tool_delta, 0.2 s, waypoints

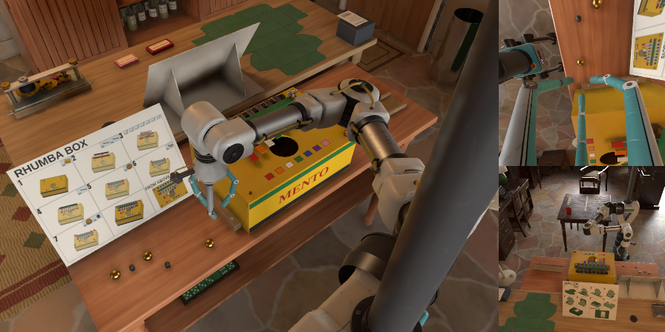R -85 841 588, 1 100 0, 1 0 100, 38, tips 0 -25 199, 22 13 200, -22 12 200. Base. Camera 1759, 0 76 66, 100 0 0

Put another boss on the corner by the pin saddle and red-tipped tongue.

R523484567500501500501t500500500i500500500m500500499 B500500500
